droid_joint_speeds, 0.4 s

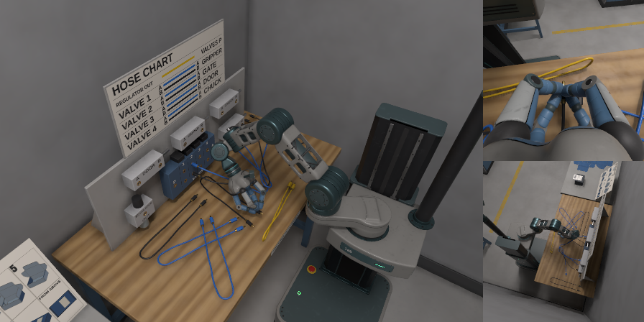R joints 64 32 48 93 -47 86 5, 180 -376 65, 13 73 -68, 61 -59 -52, 10, tips 0 -11 151, 5 0 149, 0 18 154, -18 0 154. Torso joints 580. Base. Camera 967 29 1146, -62 -38 -69, -53 85 1

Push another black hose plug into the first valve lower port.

[0.22, -0.17, 0.05, -0.07, -0.85, -0.13, 0.99, 1.00, 0.000, 0.000, 0.000, 0.000, 0.000, 0.000, 0.000, 0.000, 0.000, 0.000, 0.000, 0.000, 0.000, 0.000, 0.000, 0.000]
